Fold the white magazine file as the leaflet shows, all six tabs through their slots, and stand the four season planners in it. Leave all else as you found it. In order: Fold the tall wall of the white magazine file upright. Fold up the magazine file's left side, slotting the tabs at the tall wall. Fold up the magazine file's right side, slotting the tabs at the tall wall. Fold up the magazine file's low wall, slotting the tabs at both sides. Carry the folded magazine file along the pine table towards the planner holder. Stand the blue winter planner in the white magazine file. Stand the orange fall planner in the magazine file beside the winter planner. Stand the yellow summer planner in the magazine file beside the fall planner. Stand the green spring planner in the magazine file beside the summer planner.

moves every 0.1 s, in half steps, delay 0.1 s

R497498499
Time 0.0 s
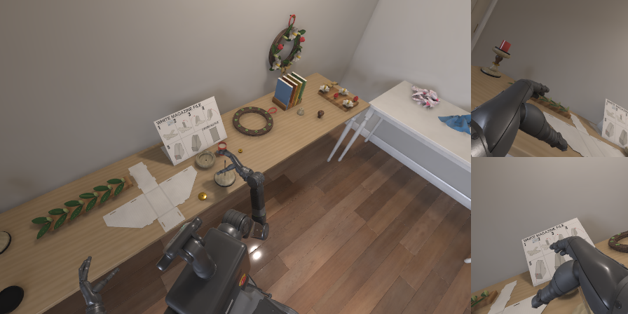C552 R486741429405531510496459591096t515488623i521606624m504606625r487607622l472604602e543804362 L373758305520517596588540475096t515512623i521394624m504394625r487393622l472396602e434806215

L497500499 E491496
E467486
R500500500 E433472
E400458
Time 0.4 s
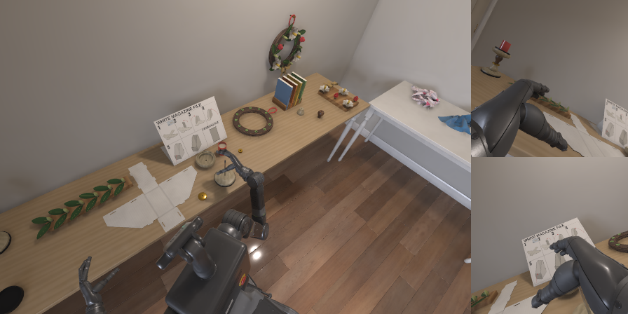C552 R486741429405531510496459591096t515488623i521606624m504606625r487607622l472604602e543804362 L372758305520517596588540475096t515512623i521394624m504394625r487393622l472396602e434806215

E376448
E367444
E374447
E397457
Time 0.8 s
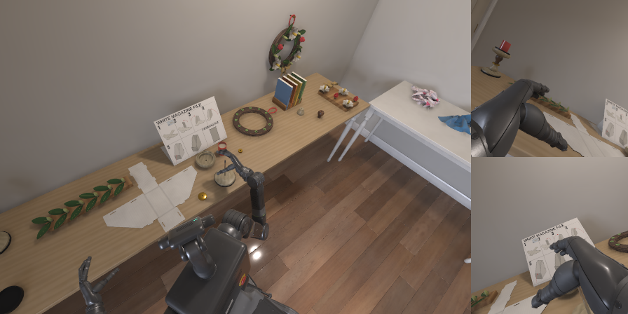C552 R486742429405531510496459591096t515488623i521606624m504606625r487607622l472604602e543804362 L372758305520517596588540475096t515512623i521394624m504394625r487393622l472396602e434806215

E432471
R498498500
hold
hold
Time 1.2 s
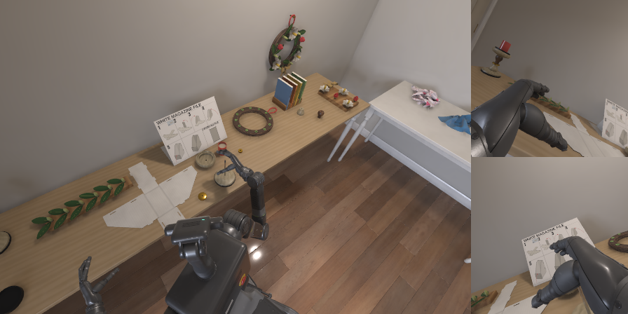C552 R486741429405531510496459591096t515488623i521606624m504606625r487607622l472604602e543804362 L372758305520517596588540475096t515512623i521394624m504394625r487393622l472396602e434806215

hold
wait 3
R500492500e508492499 L500492500e499490492
R500476498e517474494 L500476498e494470479
R502460498e523456490 L502458498500500502500e494446473
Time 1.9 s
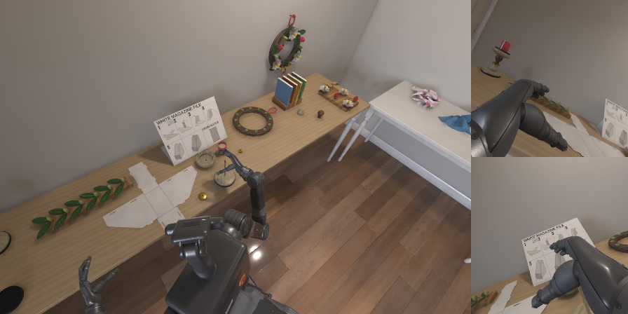C552 R486740429405531510496459591096t515488623i521606624m504606625r487607622l472604602e545802361 L372757305520517597588540475096t515512623i521394624m504394625r487393622l472396602e434804213

R500448498502500500500e525444492 L502448498e492434473
R500440500e526440500 L500440500e488432475
R498444500500500500500e522444502 L498446500e490436479
R498452500e516448499 L496454500e495442484
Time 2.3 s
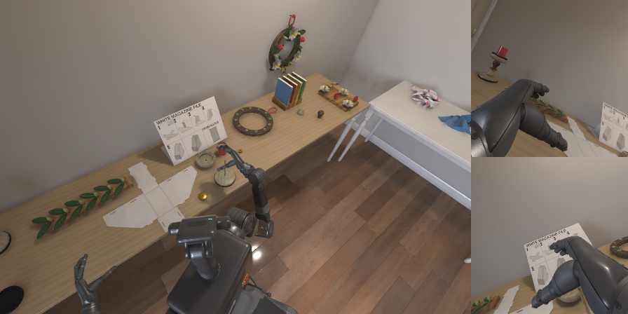C552 R487731429405530511497458591096t515488623i521606624m504606625r487607622l472604602e549793361 L373747305520517596588541475096t515512623i521394624m504394625r487393622l472396602e432793209

R496456500e512452497 L496458502e499444488
R496456502e512452497 L498458502e499444488
R496460502e512452497 L498462500e501444488
R496466502e511454491 L496468500500500498500e503448486
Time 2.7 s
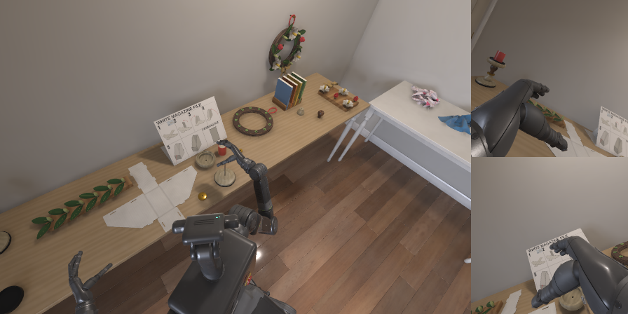C552 R487720429405530510497458591096t515488623i521606624m504606625r487607622l472604602e553780361 L373736305520517596588541475096t515512623i521394624m504394625r487393622l472396602e431779205

R496478502498500498500e509462485 L496478502e505452488
Re507478489 L496494502e503472490
hold
R496502500
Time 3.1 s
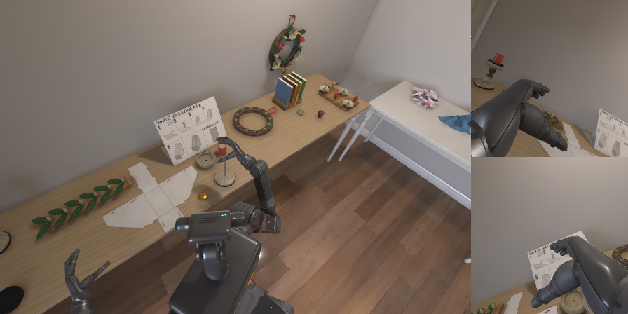C552 R487717429406531510496459591096t515488623i521606624m504606625r487607622l472604602e554775359 L373733305520517596588540475096t515512623i521394624m504394625r487393622l472396602e432772203

hold
hold
R498496500
B500504494
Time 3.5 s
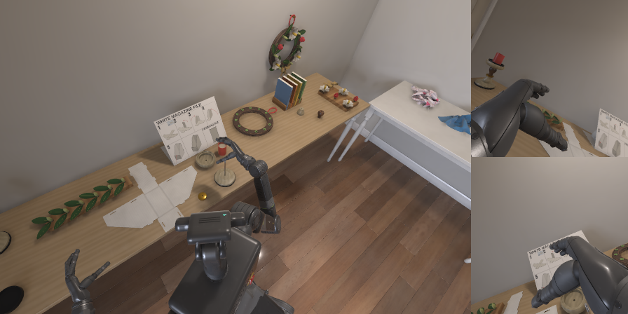C552 R486717429406531510496459591096t515488623i521606624m504606625r487607622l472604602e554775359 L373733305520517597588540475096t515512623i521394624m504394625r487393622l472396602e432773203

B499512480
B498522464
B497531450
B497538440
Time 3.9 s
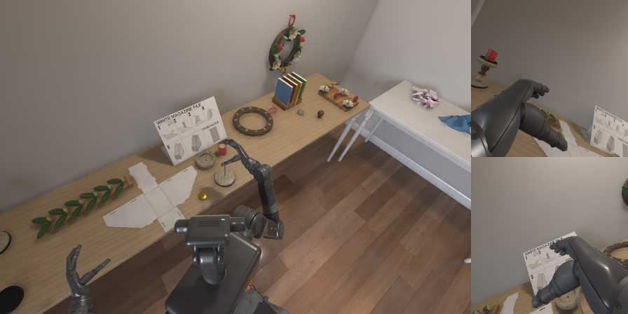C552 R497717422407531519505459591096t515488623i521606624m504606625r487607622l472604602e557775345 L372733310529517594585540466096t515512623i521394624m504394625r487393622l472396602e421773202

B497542433
B497543430
B497542432
B497538439
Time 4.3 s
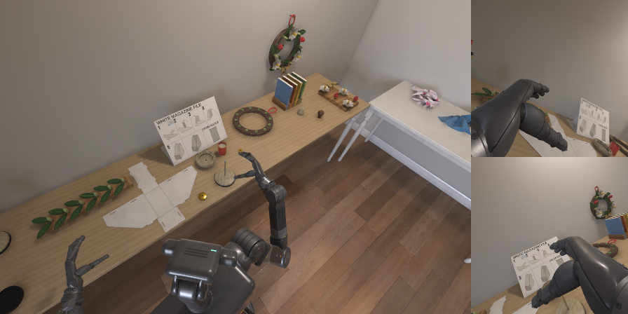C552 R516717401413531538523459588096t515488623i521606624m504606625r487607622l472604602e560775315 L370733317548517586577540450096t515512623i521394624m504394625r487393622l472396602e397773203

B498533447
B498524460
B499514476
hold
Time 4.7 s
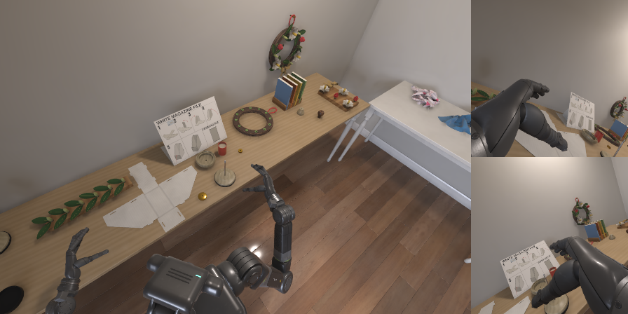C552 R524716388418531549534458584096t515488623i521606624m504606625r487607622l472604602e558775297 L370733322558516580570540441096t515512623i521394624m504394625r487393622l472396602e382773206

hold
hold
hold
hold
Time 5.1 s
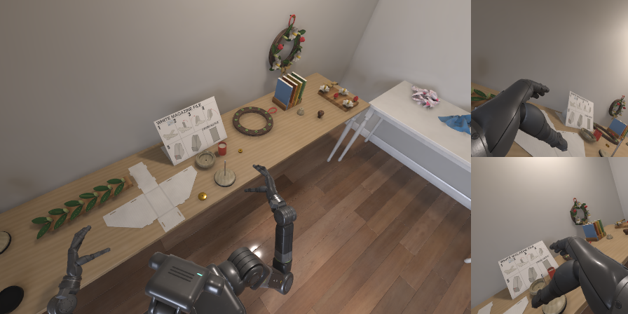C552 R526717389418531548534459584096t515488623i521606624m504606625r487607622l472604602e558775297 L371733323558517579570540440096t515512623i521394624m504394625r487393622l472396602e382773206

hold
hold
hold
L499500503
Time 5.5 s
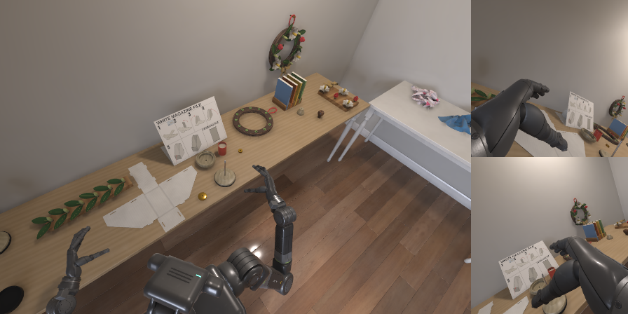C552 R525717388418531548534459584096t515488623i521606624m504606625r487607622l472604602e558775297 L371733323558517580570540440096t515512623i521394624m504394625r487393622l472396602e382773206

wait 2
E504501
E522503
E552507
E586511
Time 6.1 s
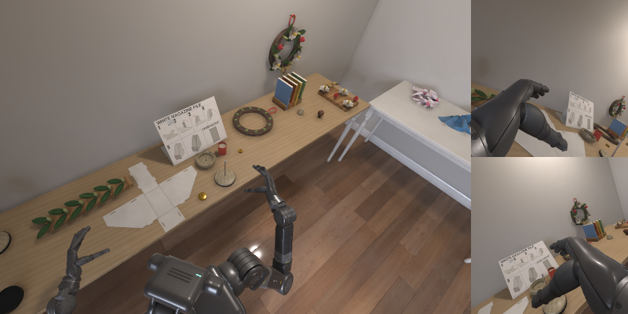C552 R525717388418531548534459584096t515488623i521606624m504606625r487607622l472604602e558775297 L371733323558517580570540440096t515512623i521394624m504394625r487393622l472396602e382773206

E614514
E628515
E628515
E612514
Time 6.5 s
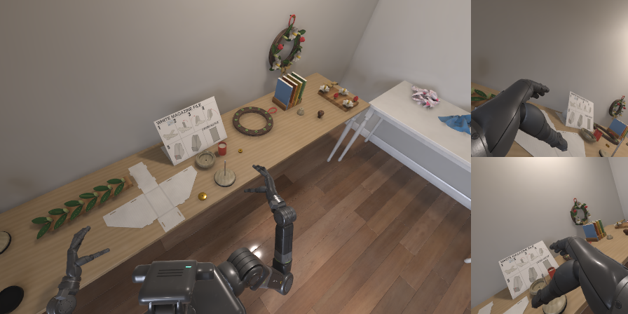C552 R525717388418531548534459584096t515488623i521606624m504606625r487607622l472604602e558775297 L371733323558517580570540440096t515512623i521394624m504394625r487393622l472396602e382773206

E582510
hold
hold
hold
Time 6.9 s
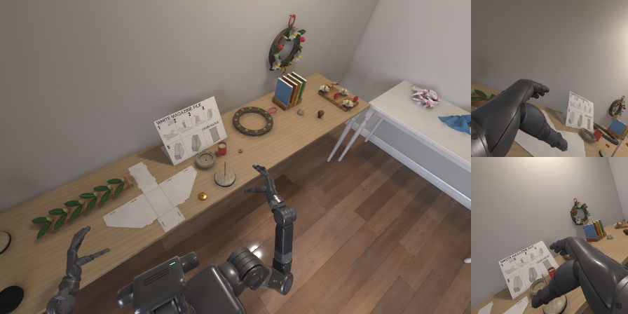C552 R525717388418531548534459584096t515488623i521606624m504606625r487607622l472604602e558775297 L371733323558517580570540441096t515512623i521394624m504394625r487393622l472396602e382773206

hold
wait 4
Li501500500r500505501
Lm501500500r500528499l501515506
Li502500500m502500500r501560478l505546502
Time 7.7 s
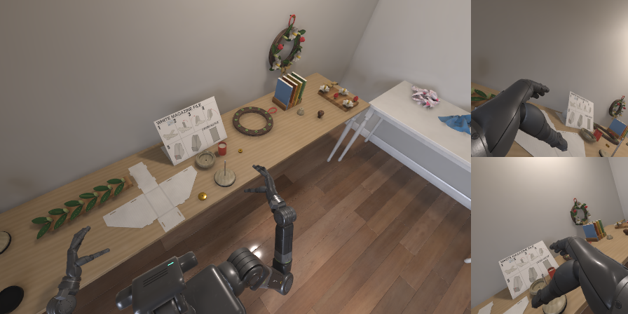C552 R525717388418531548534459584096t515488623i521606624m504606625r487607622l472604602e558775297 L371733323558517580570540440096t515512623i522394624m504394625r487396622l472396602e382773206

Lr502560452l507564478
Lr503537447l506549454
Lr502509465l503521458
Lr500500487l500501478
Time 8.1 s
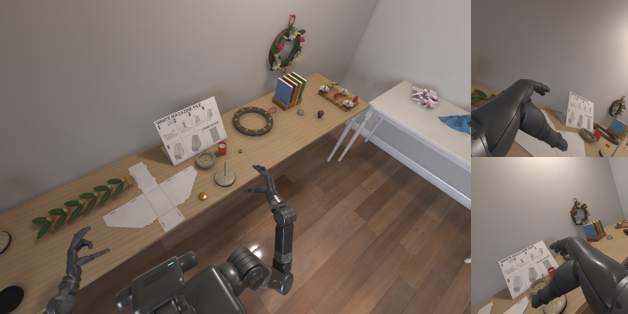C552 R525717388418531548534459584096t515488623i521606624m504606625r487607622l472604602e558775297 L371733323558517580570540441096t515512623i523394624m506394625r490460573l478463574e382773206

Ll500499493
Lr500500499l500499497
Ri501500500r500495501 Lr500500499l501500498
Rm501500500r500472499l501485506 Ll501500498
Ri502500500m502500500r501440477l505454502 Ll501500499
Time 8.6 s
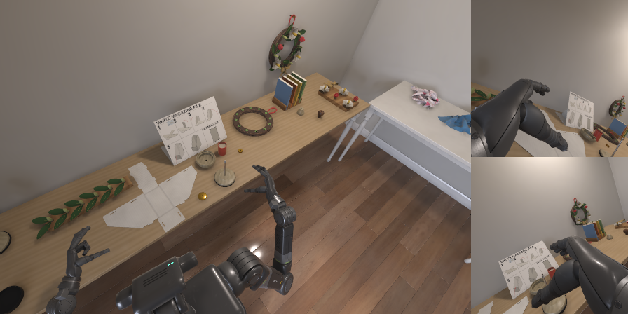C552 R525717388418531548534459584096t515488623i522606624m504606625r487604622l472604602e558775297 L371733323558517580570540440096t515512623i523394624m506394625r490460566l478461561e382773206

Rr502440452l507436478
Rr504464447l506451454
hold
Rr500500487l501499476
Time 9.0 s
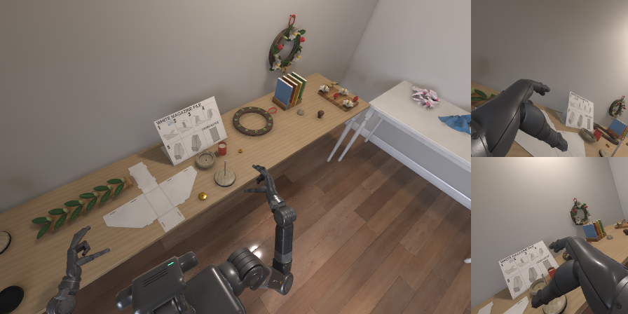C552 R525717388418531548534459584096t515488623i523606624m506606625r490540573l478537574e558775297 L371733323558517580570540441096t515512623i523394624m506394625r490460566l479461560e382773206

Rl500501492
R492504509498498503500t500504501i501493501m500496500r500500499l500501496 L499502502498500499500t500496501i501507501m500504500
R480518530491496511500t500510501i501487501m500490500 L506506501497502493500t500490501i501513501m500510500
R459532548485492517500t500511501i500486501m500488500 L513512501495504490500t500489501i500514501m500512500
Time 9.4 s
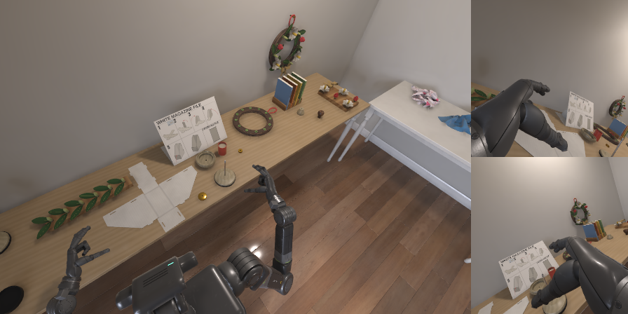C552 R525717389417530547534460585096t515490624i524601625m506604625r490540567l478539560e557775298 L371733323558517579570540440096t515510624i524399625m506396625r490460566l479461560e382773206

R430542554480486521500t500512500i500488500m500488500 L519516500492506486500t500487500i500512500m500512500
R406548551480482521500t500512500i500488500m500488500 L523518500490508485500t500488500i500512500m500512500
R389548540480480521500t500513500i500489500m500488500 L529522499489508484500t500487500i500511500m500512500
R384546530480482518500t500514500i500489500m501488500 L533526499487508483500t500486500i500511500m500512500
